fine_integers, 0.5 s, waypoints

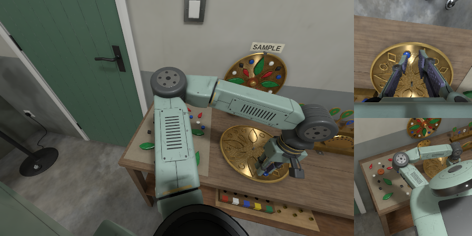R 566 -172 830, 0 0 -100, -30 95 0, 26. Base. Camera 231 33 1307, 65 29 -70, 41 -91 0
56592,-17224,82958,-4770,31038,28,2642,0,0,0

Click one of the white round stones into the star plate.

52074,954,83330,-5455,30937,-38,3072,-18,-28,-1
